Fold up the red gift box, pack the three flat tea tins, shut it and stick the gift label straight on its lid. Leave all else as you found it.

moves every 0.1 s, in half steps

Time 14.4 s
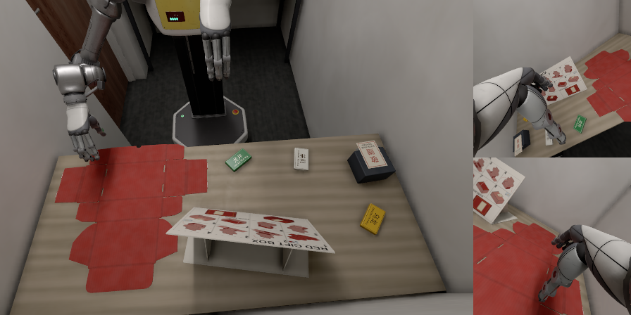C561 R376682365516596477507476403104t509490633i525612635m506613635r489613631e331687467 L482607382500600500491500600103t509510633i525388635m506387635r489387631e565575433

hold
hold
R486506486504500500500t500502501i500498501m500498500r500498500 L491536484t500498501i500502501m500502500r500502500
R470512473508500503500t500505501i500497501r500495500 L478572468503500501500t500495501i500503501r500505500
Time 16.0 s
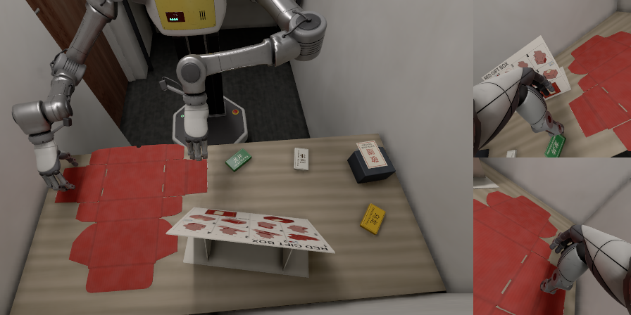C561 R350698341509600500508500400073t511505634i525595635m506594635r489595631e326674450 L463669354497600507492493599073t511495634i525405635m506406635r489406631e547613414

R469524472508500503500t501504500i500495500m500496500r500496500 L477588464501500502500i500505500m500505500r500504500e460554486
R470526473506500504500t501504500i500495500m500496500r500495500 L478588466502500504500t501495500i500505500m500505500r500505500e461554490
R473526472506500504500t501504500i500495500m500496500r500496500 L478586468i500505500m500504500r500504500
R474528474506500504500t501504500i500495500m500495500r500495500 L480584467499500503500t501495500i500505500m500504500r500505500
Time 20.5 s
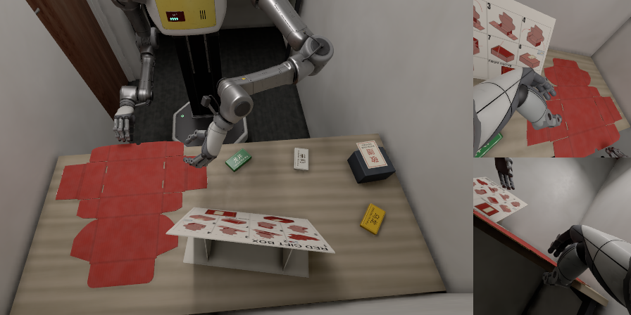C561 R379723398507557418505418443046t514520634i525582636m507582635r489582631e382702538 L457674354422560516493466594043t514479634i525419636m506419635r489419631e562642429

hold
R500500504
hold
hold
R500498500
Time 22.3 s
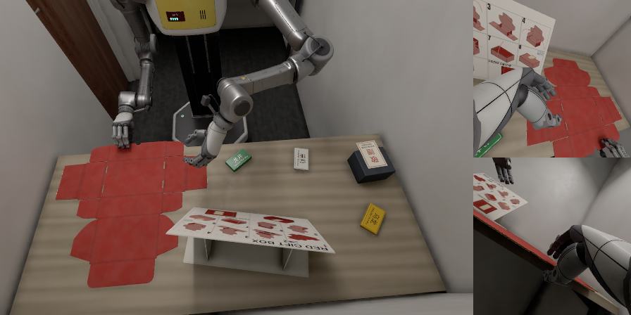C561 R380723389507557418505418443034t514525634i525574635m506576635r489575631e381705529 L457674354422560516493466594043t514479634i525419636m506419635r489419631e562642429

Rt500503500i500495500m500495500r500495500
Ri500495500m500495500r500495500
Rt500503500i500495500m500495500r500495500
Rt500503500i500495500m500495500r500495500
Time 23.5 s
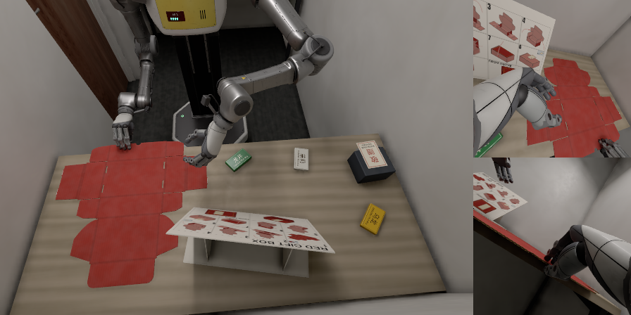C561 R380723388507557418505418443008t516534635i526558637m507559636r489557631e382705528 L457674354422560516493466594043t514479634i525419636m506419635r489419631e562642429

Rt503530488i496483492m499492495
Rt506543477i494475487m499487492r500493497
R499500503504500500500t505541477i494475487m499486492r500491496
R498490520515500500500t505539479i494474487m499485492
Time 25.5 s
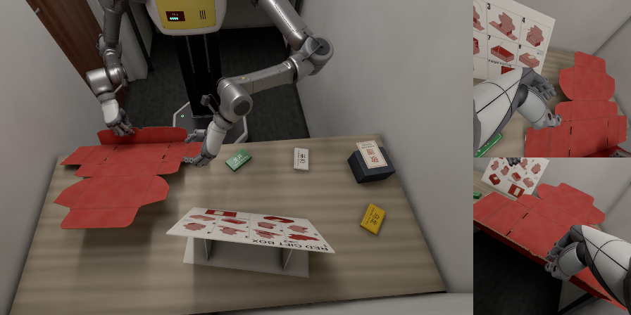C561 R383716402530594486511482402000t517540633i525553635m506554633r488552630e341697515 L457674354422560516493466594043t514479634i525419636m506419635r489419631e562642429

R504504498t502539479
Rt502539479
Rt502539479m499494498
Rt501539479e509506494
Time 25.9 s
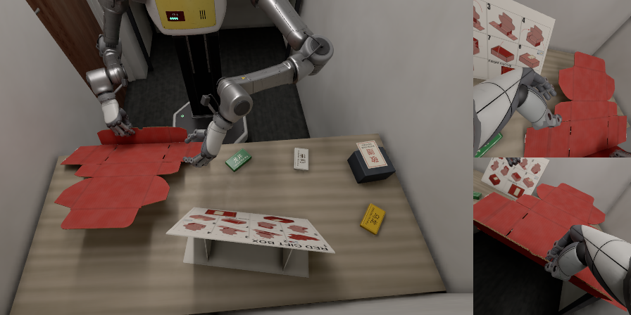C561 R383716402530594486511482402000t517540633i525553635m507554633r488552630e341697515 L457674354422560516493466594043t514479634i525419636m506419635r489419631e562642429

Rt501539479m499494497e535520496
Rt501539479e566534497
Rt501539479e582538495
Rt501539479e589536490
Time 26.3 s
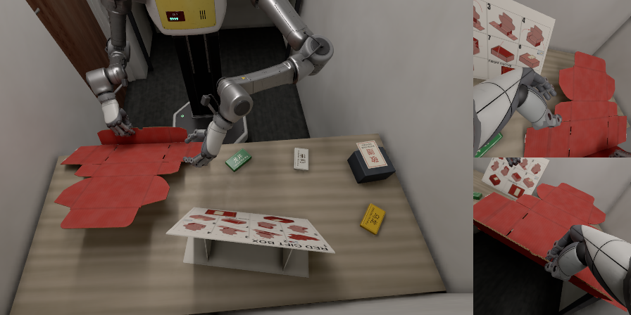C561 R383716402530594486511482402000t517540633i525553635m506554633r488552630e353702515 L457674354422560516493466594043t514479634i525419636m506419635r489419631e562642429

Rt501539479e591534485
Rt501539479e584528483
Rt501539479
Rt500539479
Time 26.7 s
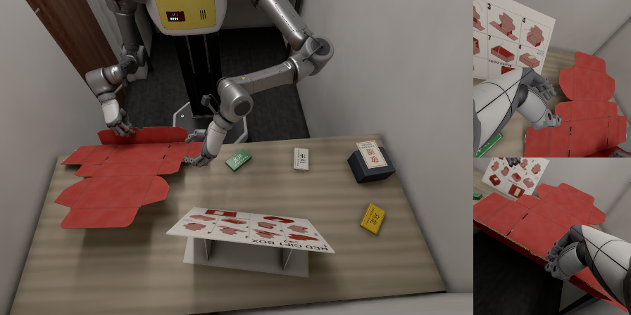C561 R383716402530594486511482402000t517540633i525553635m506554633r488551630e368707513 L457674354422560516493466594043t514479634i525419636m506419635r489419631e562642429

Rt500539479
Rt500539479
Rt500539479
R500506500t500539479m500495498 L498506496502496504500t500498500i500503500m500503500r500502500
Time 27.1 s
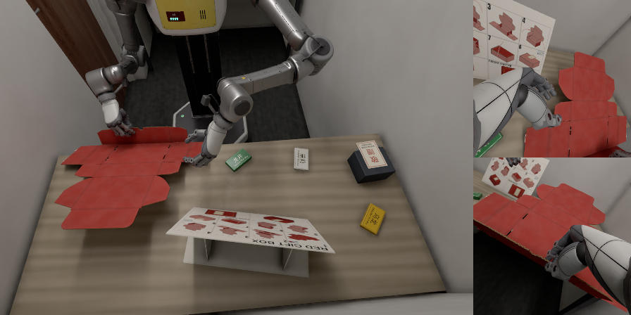C561 R383716402530594486511482402000t517540633i525553634m506554633r488551629e368707513 L457674354422560516492466594043t514479634i525419636m506419635r489419631e562642429

R499510498t500539478 L495530483508482514500t500495499i500504499m500502499r500503500
R499512498t500539479e487496499 L491552471514470524500t500500501i500502500m500501500r499500500
Rt500539479 L485564467518464529500t500498500i500502500m500501500r500501500
R500508500t499539479 L480562467518462529500t501488498i499507499m500504500
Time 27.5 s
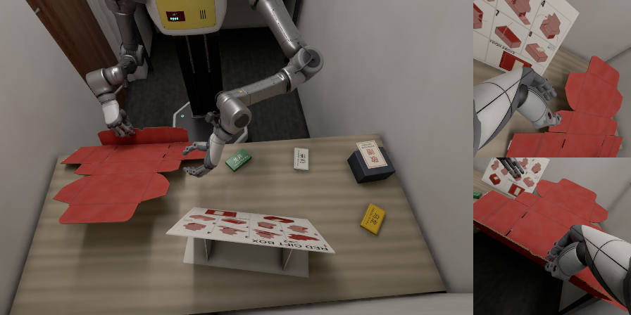C561 R383717402530594486511482402000t517540633i525553634m507554633r488551629e366707514 L454684347411545504480453586038t514476634i525423636m506422635r489420631e558654431

Rt499539479 L473562466518464529500t500499500i500500499m500501500
Rt499539478 L466562464519466531500i500498500e436574513
Rt499539478 L453558463522470532500e425564507
Rt499539478i495479488 L438552465522478532500e415552498
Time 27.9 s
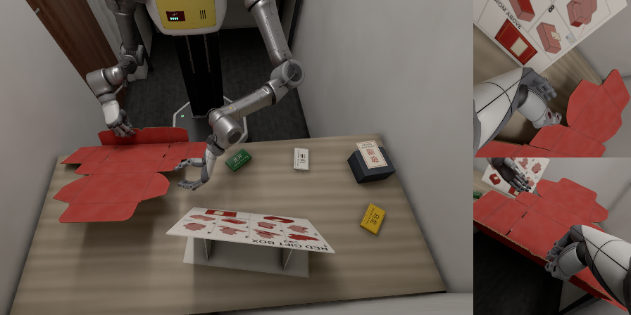C561 R383717402530594486511482402000t517540633i525553634m507554633r488551629e366707514 L445696339404524489475436573037t514476634i525422635m506422635r489421631e545669434

Rt499539478m499496498 L423538469518490529500e414530485
Rt499539478i495479488 L421524476516498524500t500499500i500501500m500501500r500502500e424506473
Rt499539478 L435508488513504516500e445488471
Rt499539479i495478488 L448498495510508509500t501497500i500502500m500502500
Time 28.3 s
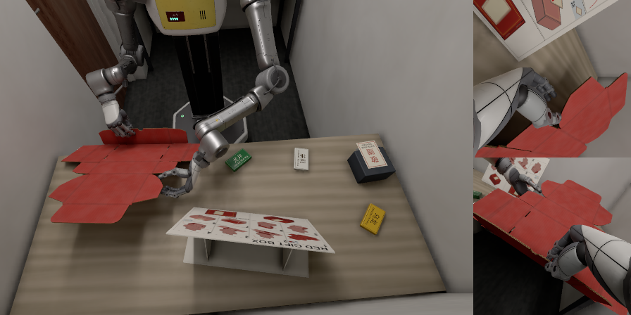C561 R383717402530594486511482402000t517540633i524554635m506554633r489550629e366707514 L431700334401510491486425565035t514475634i525423635m506423635r489423631e530672429

Rt498539478r500498499 L456494498509508505500t500498500i501500500m500500501r500503500
Rt498539478i495477487 L459494499510508504500t501488497i500506499m500503499r500505500
Rt498539478 L459494499510510504500t502474492i499514497m500507498r500505500
Rt498539478 L463496500509508505500t502473491i498515496m500509497r500504500
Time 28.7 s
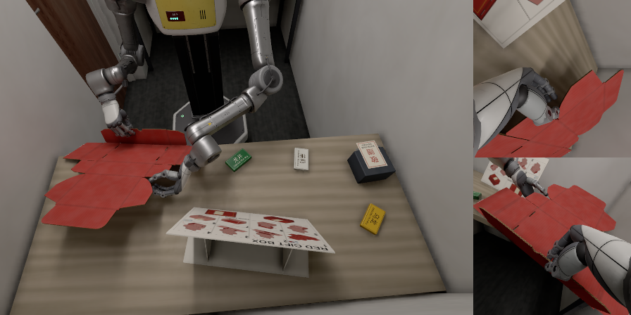C561 R383717402531594486510482402000t517540633i524555635m506553633r488549629e366707514 L422699334400506499494421560010t518458630i524434633m506428634r489428631e523667424

Rt498539478i495476487m500497499 L480498499505504502500t503470486i498517494m500510497
Rt498539479 L493498499t501480490
Rt498539478 Lt500487493i500507497m500503499
R500504496497500503500t497539479e494498502 L507496495497498499500t500485492i499510496m500503499
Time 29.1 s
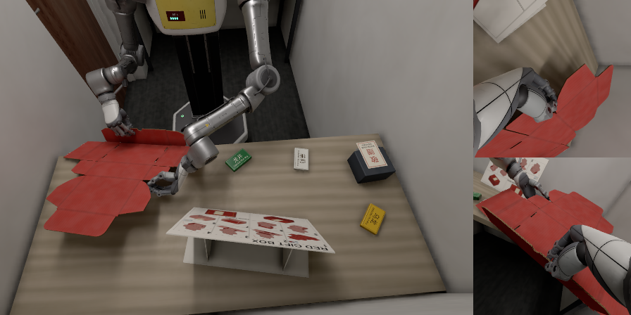C561 R383717402531594486510482402000t517540633i524555635m507553633r489549628e366707514 L420699334400505500496419559000t519448627i523438632m506436632r489429631e521666423

R501488493482508518500t497539478e502496521 L523486488495488493500t501482491i499513496m500505499r500504500
R503474486465510531500t497539478e505494533 L544480480494480491500t501482490r500505500
R506474472458502534500t497539478e500494526 L559488474501478497500t501483491i499516494m500505499r500507500
R505486464457492528500t497538479r500499500e494494517 L563504474508478503500t501483491i498518493m500505499r500506500
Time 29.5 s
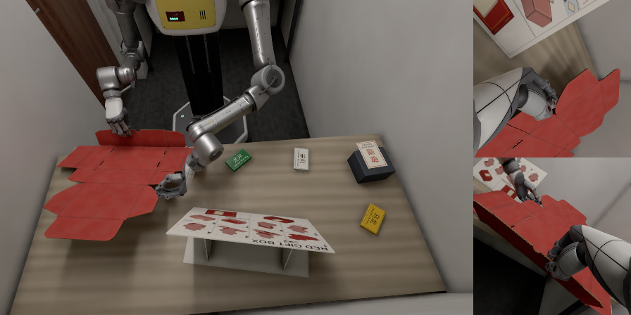C561 R383712396512592463512462408000t517541633i524555635m507553634r488550629e366706519 L429697329401509487485420558000t520443626i525438633m506442631r489436631e525667424

R498502468458486513500t497538479r501498499e484490524 L553520481506482504500t496518509i500493503m500494505r500501500
R494516479461486501500t497538479r501497499e476486531 L536522492497486503500t497515509i499493502m500496505r500502500
R493520494471492497500t496538478e488488533 L514512507480496499500t497512507m500494503r500505500
R496518502482498499500t496538479m499497499e500494522 L502504514477502496500t500501502r500505500
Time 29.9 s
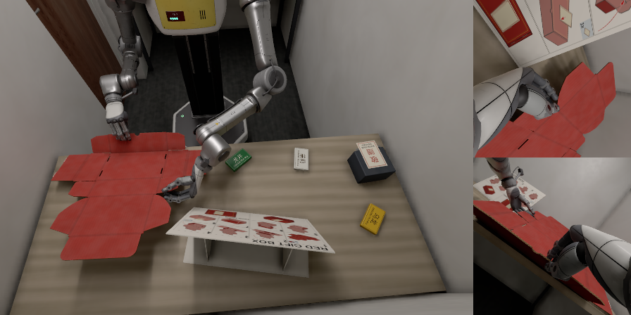C561 R382713392515581443519441421000t517540633i524554635m507554634r489550629e363703525 L436701328402507480482424562007t517457634i525431635m507435636r489440632e528671428

R498512501t496538479i495477488r500497498 Lt501486495i499510498m500506498r500502500
Rt496538479r500496498 Lt503471485i498520493m499511496
Rt496539479 L499498503t505463476i497525489m499514494
R500504500t496539479 Lt503472481i497520491
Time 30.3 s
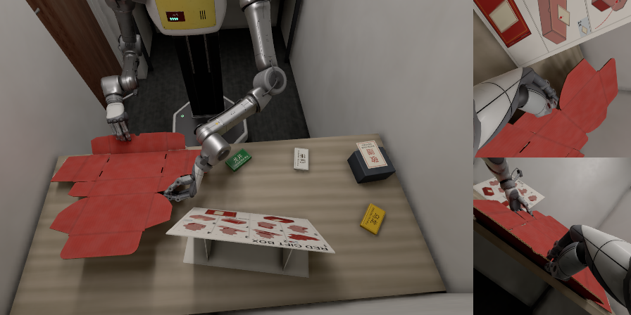C561 R382714392515580441519439423000t517540633i524554635m506554634r489550629e363703526 L435701328402507480481426564000t520443629i524436635m506444632r489441632e528673430

R501498502500500500500t496538479i495478488 L501498502t502477486i498519492m500506497
Rt496538479 Lt502479488
Rt496538479r500495497 Lt502479488r500501500
Rt495538479 Lt502479488m500504499
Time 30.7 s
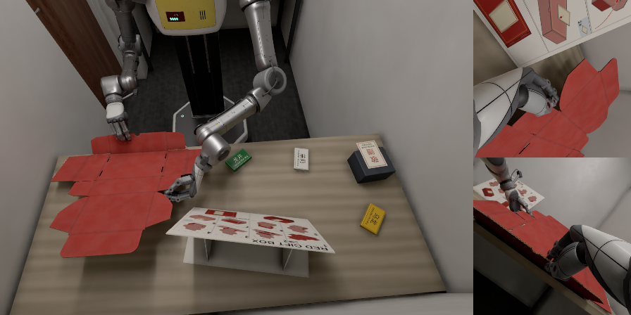C561 R382713392515579441519439423000t517540633i524554635m506554634r489550629e362703527 L435701328402507480482426564000t520442629i527436635m506445632r489441632e528673430

Rt495538479 Lt502479487i495520492
Rt495538479 Lt502478486i495521491m500505498r500501500
Rt495538479 L500498504496500500500t502477486i495522491
Rt495538479m500497499 L497496510488502498500t502476485i496523490
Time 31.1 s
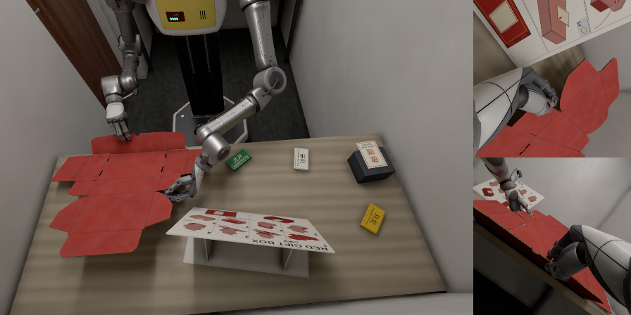C561 R382713392515579441519439423000t517540633i524554635m506554634r489550629e362703527 L435701328402507480481427566000t520442629i522434635m506446632r489442632e528674430

R501504502496500500500t495538479 L493492531467504492500t502476485i497524490
R500506504490500497500t495538479i495479489m500498499 L488484555443508487500t503473482i500527488m500506497
R500508506488500498500t495539479 L480476579433508480500t503474482
R503510503488500498500t495539479i495481490 L471468594435506479500t502476483
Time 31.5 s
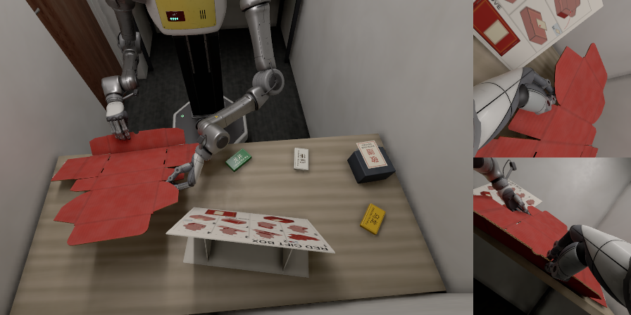C561 R381713394516575436518434427000t517539633i524552634m506553634r489551629e362701529 L434696339403513481477460589000t522435626i530433636m507446632r489442632e529685441

R504512500490500497500t505540478i495479488m500492495r499498499 L467476600438504480500t502479485r500501500
R506514498490502497500t505540478 L463492601440504479500t501484488i490527488m499506497r500507497
R507518495488502496500t505541478r500498499 L461510600442502478500t500487491i490526489
R505512496483500496500t505539479r501496498 L470518590441500477500t500486490
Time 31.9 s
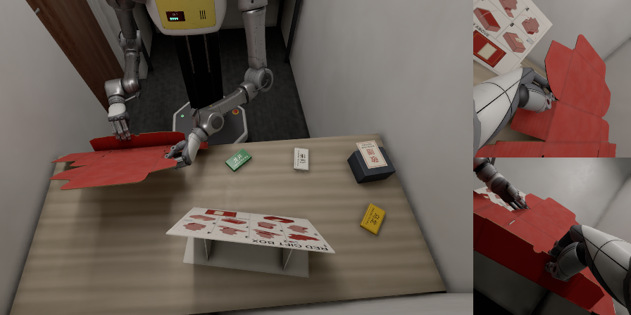C561 R381717394517571431516429431000t517539633i524554634m507553634r489553631e363701532 L429695358405521475476505597000t523429623i530433636m506450630r489447629e521701463

R507502501479500496500t505540479i495477487r501495498 L473532587443500476500t500486490
R510498503476500495500t506542478i495477488 L471542583446498474500t500488491i491529488
R511494500475498493500t506545477 L469552573452498476500t500489492
R512494497480498493500t507547476i495479488m499494496 L469552556460498482500t499490492i491527490
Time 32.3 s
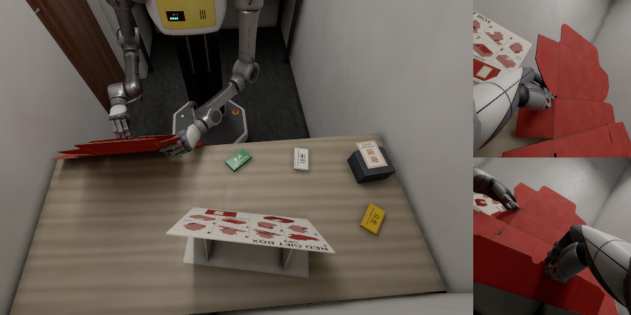C561 R380717396519561423515421440000t516536634i523545632m507551632r489554631e360699535 L427702373410526465479544587000t523427622i531430636m506451630r489449629e507709486

R514492492490500496500t507547476r500493497 L479520517491498493500t498498498i491526491m500499500r500498501
R513494480502500499500t505538481i497489494m499499499r499497499 L492482475525500503500t495515507i493519495m500495503r500495502
R514486471521500504500t504533485i498491495m499500500 L503458443547500509500t494531511i494508498m500488504r500489502
R514478464540500508500t503527488i498493496m500502500 L511454426558500511500t494531511i496508499m500491504r500493502
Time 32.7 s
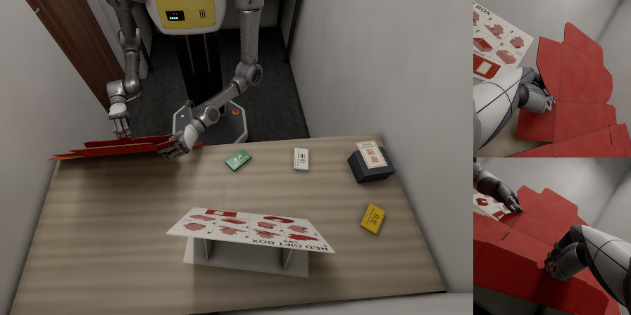C561 R381715395517569430516428433000t517540633i523548633m506549631r488549629e362700534 L426698367410530469477526594000t521438626i529434636m506442634r489441631e511708480

R515472457557500512500t502521492i499495497m500503501r500501501 L520462421559500508500t494531510i495503499m500491502r500493501
R515468451566498514500t501516495i500497498m500504502 L524474417556500505500t496524507m500497501r500497500
R508476451563492500500t500510498i500499500m500504503r500502501e437514351 L527488418552500500500t496521504i499496500m500495501r500495500
R501488459555486482500t500503500i501503502m501504503r500503501e415488364 L531500423548502496500i500498500m500498500r500498500
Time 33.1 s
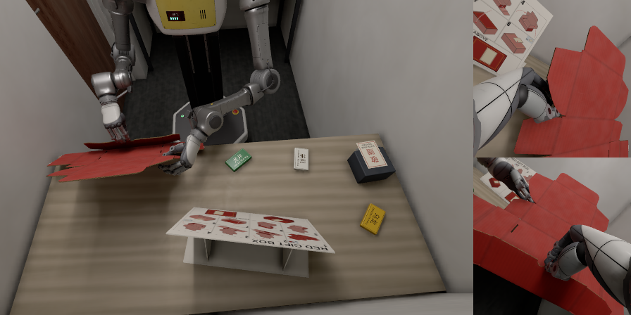C561 R383710388517593466522463410000t517540633i523549633m506554634r489549629e357705511 L431695350408535483477488597016t515469635i525436635m506436636r489435631e527693452

R498496464551484473500t500503499r500503502 L542510440540504488500t498512500i500496500m500496500r500496500e552416410
R498498464550484469500t500503499m500502500r500503502 L556520462532504483500t499504500i500499500m500499500r500499500e554426435
R498500464558486463500t500503499 L572524490521506478500t500500499i500496500m500496500r500496500e566438465
R500500463563488459500t500503499r500499500 L585522513511508474500t501494499e575446487
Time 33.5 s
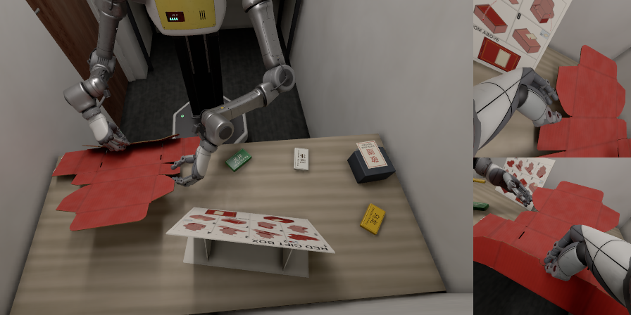C561 R384710382541591508528496404000t517540633i525552635m506556634r489553631e340698486 L444700344413549494478471593026t514474635i525432635m506433635r489432631e539678438

R501500471549492467500t500504499 L587526527505508470500t501496499i499495500m500494500r500494500e572458501
R502498484526498483500t500503500m500499500 L581538534502508467500t501496499i500498500m500498500r500498500e562466505
R500496496510500494500t500503500 L566548540498510462500t500501500i500496500m500496500r500496500e547478509
Rt500503499i499498499r500499500 L551554542497512460500t499505500i500494500m500494500r500493500
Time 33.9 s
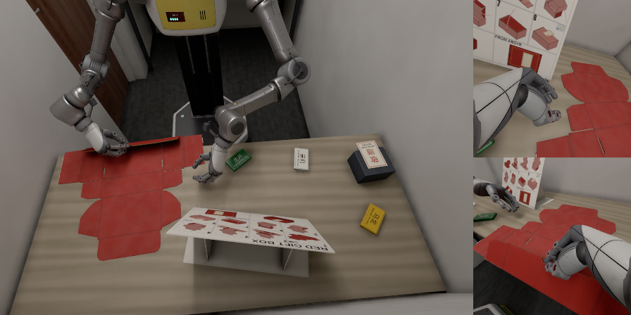C561 R384709380551582525530510405000t517541633i525552635m506556634r489552631e337694474 L460710352427569499477476594027t515471634i525428635m506428635r489427631e552671440

Rt500504499i499497499m500498500 L531540528498508473500t499509500i500491500m500491500r500491500
Rt500505499 L512516513r500493500
Rt500506498i499496498r500499499
Rt500508498i499495498m500497499
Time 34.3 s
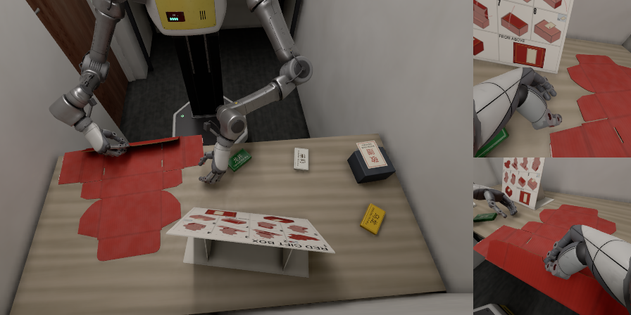C561 R384709380551582525530510405000t517543633i524551634m506556635r489551631e337693473 L463714354433574500477479595043t514479634i525420635m506420635r489419631e555671441

Rt500508497 L500498500499500498500
Rt500509497m500496498 L500494500
R500492511t500510497i499496499m500495498 L498462501500500500500
R499484524t501511496i499495498 L496422502502502504500
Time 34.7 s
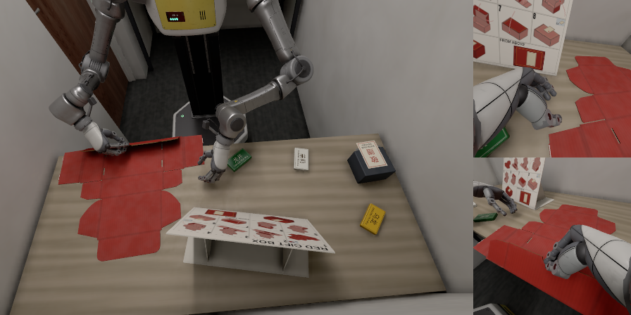C561 R384709381551582525530510405000t518544633i524550634m507556635r489551630e337693474 L463709354434575500477479595043t514479634i525420635m506420635r489419631e555670441

R495480536t501512496i498493497m500494497 L490400502502504506500e516448470
R494480543t501513495m499493497 L486398502505504507500e512444465
R495486547t501514495i497492497 L478402500506506510500e503448464
R495492545t501515494i497491496r500498499 L470406499508508514500e496450465
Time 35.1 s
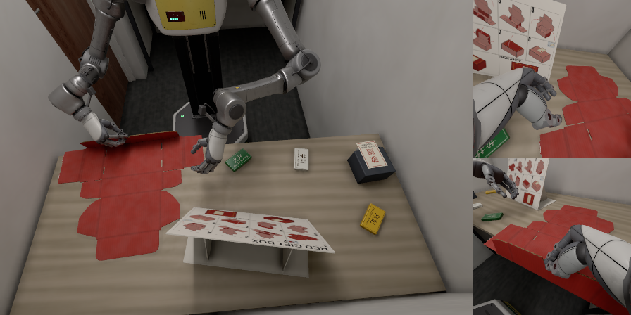C561 R383705389551583524530509405000t518544633i523549634m506556636r488553631e334693481 L458688354429570505482474595043t514479634i525420635m506420635r489419631e558659434

R494498539t501517493m500492496r500497498 L458410498510512520500
R495502530t501515494i499494497m500493497r500497499 L452420498513514521500
R499502518t501506498i500499500m500498499r500498499 L465448499509510516500
Rt500501499i501503501m499500500r501500500 L485480500
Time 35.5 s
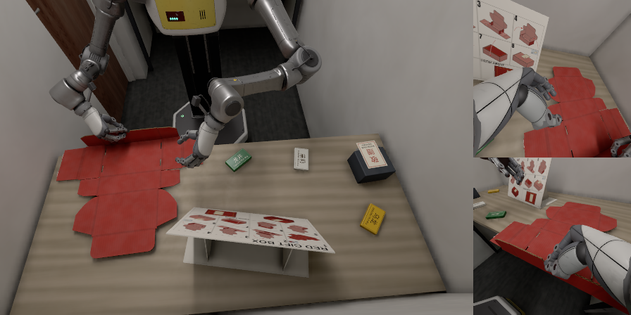C561 R382705394551583525530510405000t517542634i523545632m506556636r488554631e333693486 L450674354422561515492466594043t514479634i525420635m506420635r489419631e555652428

Rm500501500
Rt500501500i501505502m500501500r500501500
Rt500501500m500501500
Rt500498500i501508502m500503500r499503500 L502498504
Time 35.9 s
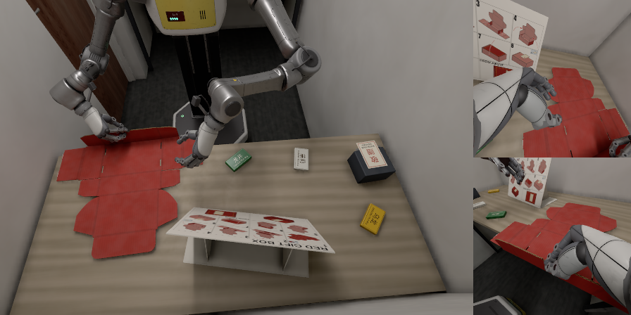C561 R382705394551582525530510405000t517540634i523547633m506558636r488556632e333693487 L450674354422560515492466594043t514479634i525420635m506420635r489419631e555652428

Rt499493500i501516502m500509500r500508499
Rt498489500i502520501m500510500r500510500
Rt499493500i502527501m500506500r501510500
Rt500497500i502526500m500501500r500505500
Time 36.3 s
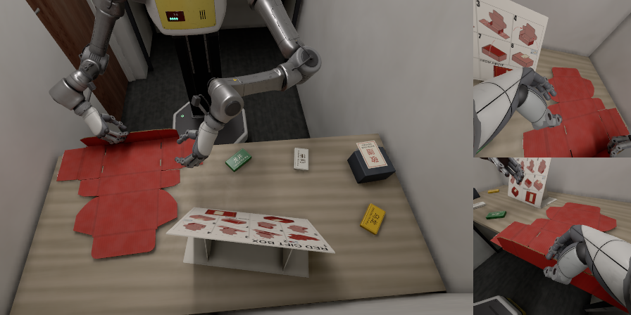C561 R382705394551582525530510405021t515531634i525569634m506568636r489567631e333693487 L450674354422560515492466594043t514479634i525420635m506420635r489419631e555652428

Rt500501501r500502500
Rt500503501i500497501
Ri500488501
Rt501503500
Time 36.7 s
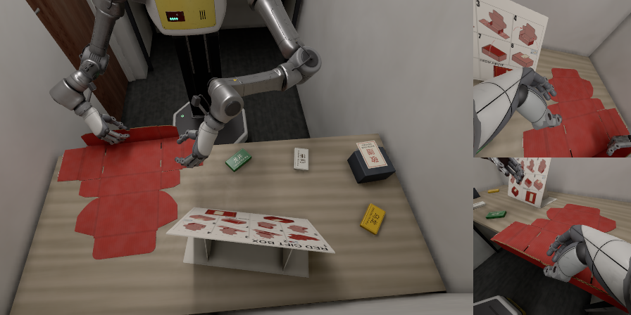C561 R382705394551582525530510405020t516533635i525571635m506567636r488568631e333693487 L450674354422560515492466594043t514479634i525420635m506420635r489419631e555652428

Ri499493500
Rt500500499i499499500m500502499r500502500
R494504500498502501500m500502500
R485512500i500501500
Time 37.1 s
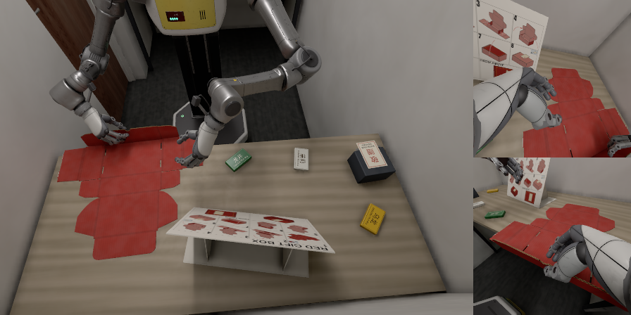C561 R381706394551583524529510405019t516533634i524568635m506568635r488569631e333693487 L450674354422560515492466594043t514479634i525420635m506420635r489419631e555652428

R478512498497506503500t500499500
R474508500495508504500
R473504502495508504500
R475502502495508504500
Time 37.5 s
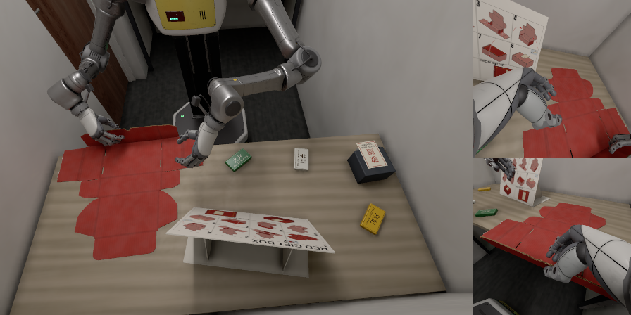C561 R375708394550584519524508403020t516532634i525568635m506569636r488570631e332693490 L450674354422560515492466594043t514479634i525420635m506420635r489419631e555652428

R485498500496506502500
hold
hold
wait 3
R502498504 L503498503
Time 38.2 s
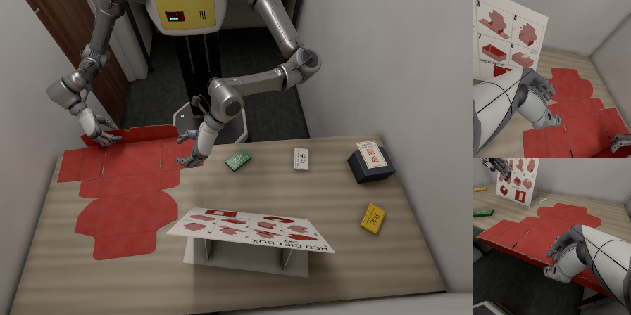C561 R374708393550585517523507403020t516532634i525568635m506569636r488570631e332693492 L450674354422560515492466594043t514479634i525420635m506420635r489419631e555652428

hold
R503498503
hold
hold
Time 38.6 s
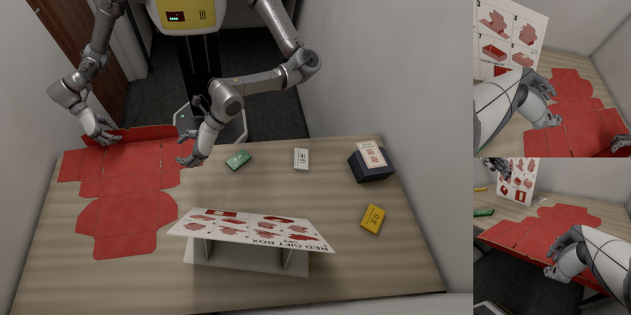C561 R374708393550585517523507403020t516532634i525568635m506569636r488570631e332693492 L450674354422560515492466594043t514479634i525420635m506420635r489419631e555652428

R499500507497504503500t500501500i500499500m500498500r500498500
R496502512495506504500t500505499i500498499m500498499r500496500
Rt502519495i499490497m500494498r500494500
R500498504498502501500t504533487i498482494m500490496r500495500
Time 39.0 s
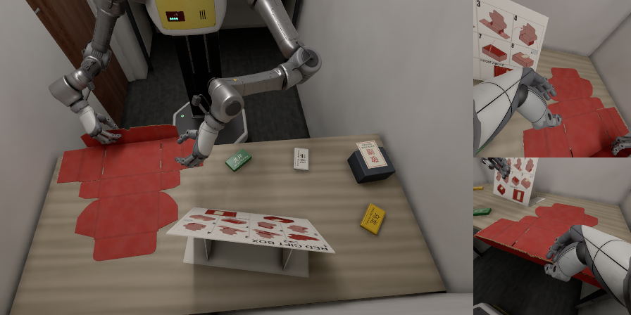C561 R373709395549586514520505402011t517538633i524565634m506566635r488566631e333694495 L450674354422560515492466594043t514479634i525420635m506420635r489419631e555652428

Rt499495501i500501501m500498500r500498500
Rt498496501i500503501r500498499
Rt500513495i499494498m500497499r500496498
Rt504533484i498482493m500491496r500494498
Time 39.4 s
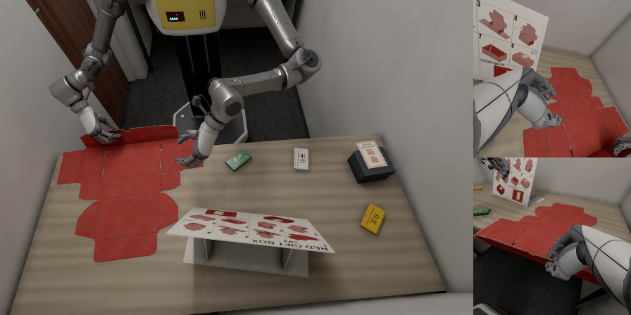C561 R373709395549586514519505402003t518543632i524562634m506563634r488563631e333694495 L450674354422560515492466594043t514479634i525420635m506420635r489419631e555652428

Rt504535480i498481491m500489495
R502500504499500503500t504533481i498481491m499488495r501494498
R503502507487502512500t504532481i497480490
R505504513473502519500t504533481i494481491r500495498
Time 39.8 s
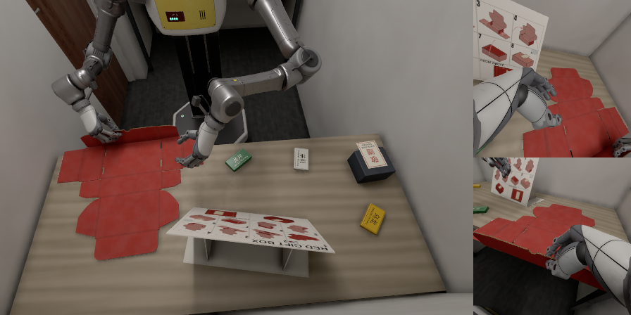C561 R373709395545589508518499402000t518547631i523560633m506561634r489561631e334694497 L450674354422560515492466594043t514479634i525420635m506420635r489419631e555652428

R506512519472504522500t504533481
R503522523476504521500t504533481i502479490m500488494
R502528521483504516500t504533481
R501530519487504512500t503532481i501478490
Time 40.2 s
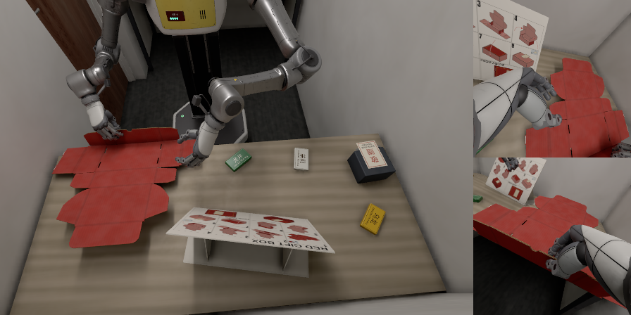C561 R373713398534594492517485402000t518547631i525560634m506560634r488559630e340697508 L450674354422560515492466594043t514479634i525420635m506420635r489419631e555652428

R502526514t503533481m500489495e528512527
R502522510497500503500t503533481i496479490e518508512
Rt503533480
Rt503533481
